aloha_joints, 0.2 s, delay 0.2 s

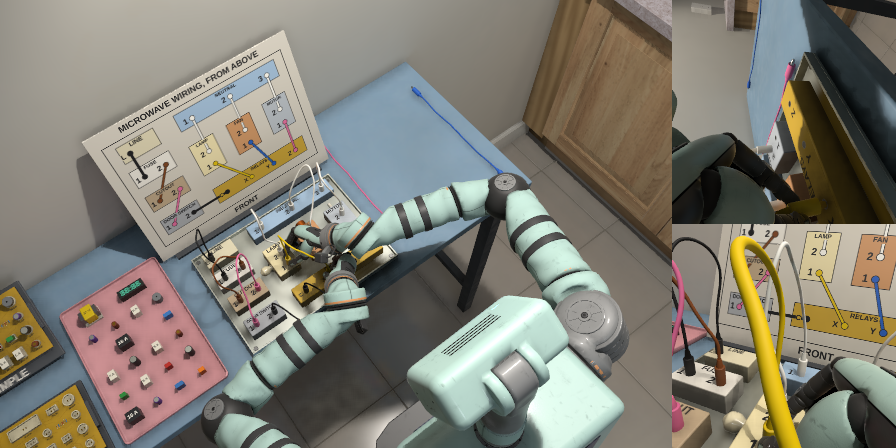R joints 79 38 -77 92 50 -47 120, 582 46 60, 3 64 -77, 100 -3 2, 2, tips 13 28 104, 14 49 105, 6 38 55. L joints 66 33 -63 114 47 -91 41, 505 -6 63, 57 26 -78, -45 89 -3, 2, tips 12 -28 104, 13 -48 106, 5 -38 52. Torso joints 233. Base. Camera 3 237 1289, 42 -23 -88, -58 -82 -6
[1.151, 0.568, -1.094, 1.995, 0.818, -1.588, 0.717, 0.02, 0.012, -0.028, 0.104, 0.013, -0.048, 0.106, 0.005, -0.038, 0.052, 1.384, 0.669, -1.340, 1.609, 0.864, -0.812, 2.095, 0.03, 0.013, 0.028, 0.104, 0.014, 0.049, 0.105, 0.006, 0.038, 0.055, 0.233, 0.000, 0.000, 0.000]

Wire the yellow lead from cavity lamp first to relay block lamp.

[1.143, 0.572, -1.097, 1.989, 0.813, -1.572, 0.710, 0.00, 0.015, -0.040, 0.100, 0.016, -0.036, 0.101, 0.005, -0.038, 0.052, 1.378, 0.665, -1.341, 1.602, 0.858, -0.807, 2.092, 0.01, 0.014, 0.037, 0.101, 0.015, 0.039, 0.102, 0.006, 0.037, 0.055, 0.232, 0.000, 0.000, 0.000]
